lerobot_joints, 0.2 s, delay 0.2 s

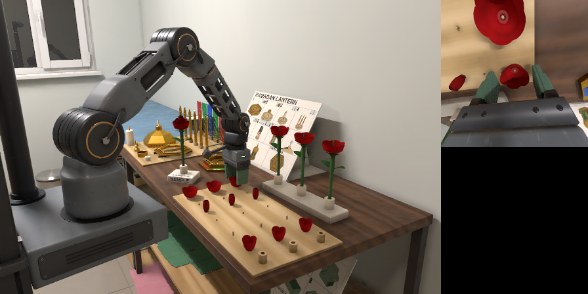R joints -11 49 91 0 39 20, 553 98 43, 0 0 -100, 15 99 0, 62. Torso joints 586. Base. Camera -167 -760 476, 58 76 -28, 79 -61 -2
{"j1.pos": -11.3, "j2.pos": 49.2, "j3.pos": 91.3, "j4.pos": -0.2, "j5.pos": 39.3, "j6.pos": 20.4, "grip.pos": 66, "t1.pos": 586.0, "forward.pos": 0.0, "left.pos": 0.0, "turn_left.pos": 0.0}

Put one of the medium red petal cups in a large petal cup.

{"j1.pos": -11.3, "j2.pos": 49.2, "j3.pos": 91.4, "j4.pos": 0.1, "j5.pos": 39.0, "j6.pos": 20.1, "grip.pos": 48, "t1.pos": 586.0, "forward.pos": 0.0, "left.pos": 0.0, "turn_left.pos": 0.0}
